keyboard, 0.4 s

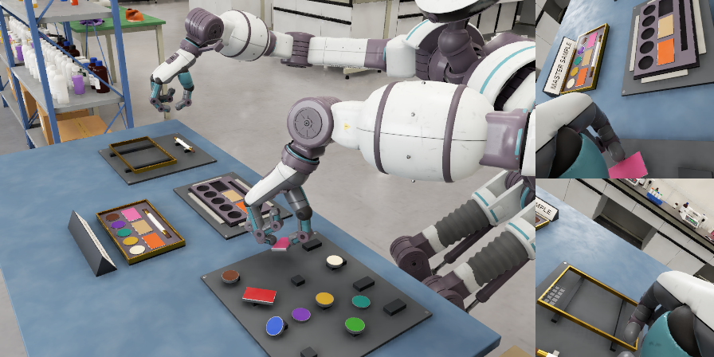R -270 451 1321, -1 100 -1, -88 -1 -48, 4, tips 24 41 133, 27 75 135, 8 54 93. L 27 517 749, 19 95 -24, 91 -26 -31, 12, tips 24 -35 134, 26 -79 136, 9 -56 79. Camera 554, 0 45 89, 100 0 0

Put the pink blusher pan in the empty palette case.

L> a42 r7 w85 i2 q16 j4 x12
